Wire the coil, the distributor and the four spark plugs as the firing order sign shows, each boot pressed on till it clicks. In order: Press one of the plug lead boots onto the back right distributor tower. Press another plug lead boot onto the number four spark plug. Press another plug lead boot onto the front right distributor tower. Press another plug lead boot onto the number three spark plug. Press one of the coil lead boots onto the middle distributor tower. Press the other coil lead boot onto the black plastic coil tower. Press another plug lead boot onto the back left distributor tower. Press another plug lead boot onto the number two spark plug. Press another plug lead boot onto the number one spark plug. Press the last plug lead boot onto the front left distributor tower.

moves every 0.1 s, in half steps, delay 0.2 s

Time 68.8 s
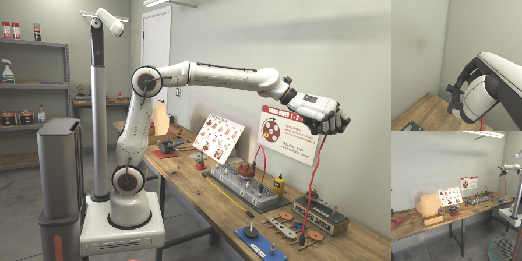C516 R628557461554584511566467432003t525549655i526582656m509564589r485561578l468560571e465522465

R477496525487484495500
R471496529483478496500
R467496534481476496500r500500501l501500501
R466496536481474494500t501511496i501490495
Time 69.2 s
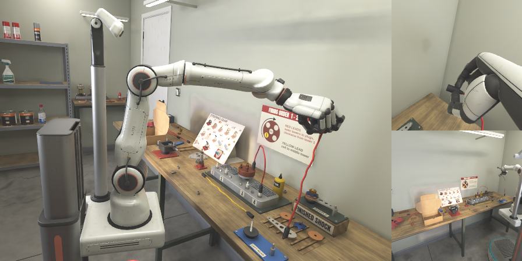C516 R624557465555583510572460443003t526549655i526582656m509564589r485561578l468560571e459521465

R464496540479472494500t502513495i502488494
R464498540479472494500t502515494i502486493
R464498540479474492500t502516493i503484492
R464498538479474492500t502518492i503483490
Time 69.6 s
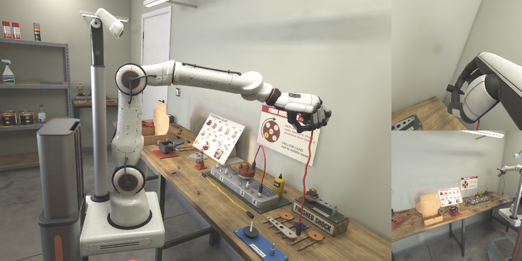C516 R617556473556582508579449465002t526549655i526581656m509564589r485561580l469560572e449521464

R464498538479474490500
R466500538481476490500i503483490
R468502540481476490500
R468502540481476490500
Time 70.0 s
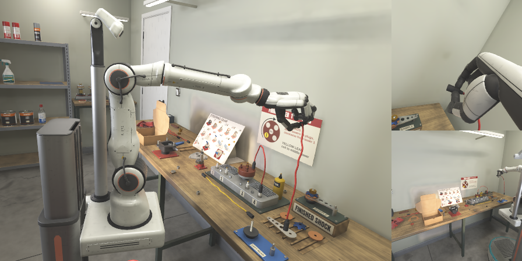C516 R610556482561579505579440490002t526550654i526581656m509564589r485561580l469560572e441522463

R468504542481476490500
R468506544483476488500
R471508545483476488500
R471510545481476488500
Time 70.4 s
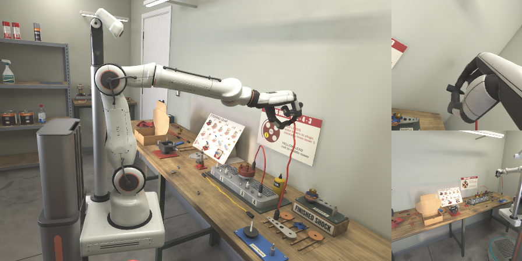C516 R604556490566575504574434514002t526550654i526581656m509564589r485561580l469560572e434523461

R471512547480478486500
R469514550480478484500
R469512550480476482500
R469512550482476484500
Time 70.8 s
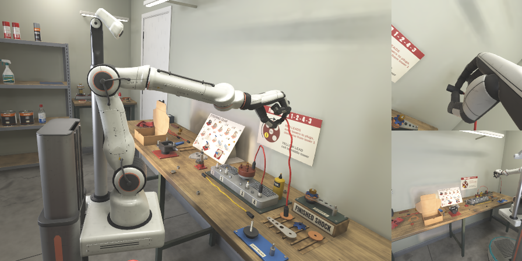C516 R598557500573568505562430536002t526550654i526581656m509564589r485561580l469560572e430524460

R469514550482476484500
R469512550482478482500
R469512548482478482500
R471512547482478480500
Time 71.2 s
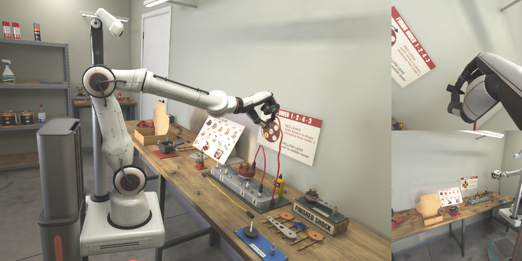C516 R591559511581558508544430556002t526550654i526581656m509564589r485561580l469560572e427525458

R469512550482478480500
R469512550484478480500
R469510548485478477500
R469512548485478477500
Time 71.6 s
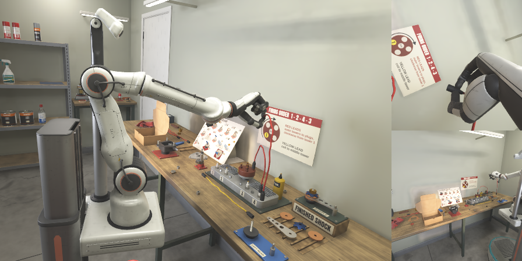C516 R585560522588546514524434572002t526550654i526581656m509564589r485561580l469560572e427525457

R469512548485480477500
R471512547485482477500
R472512543487482477500
R474510539490484481500
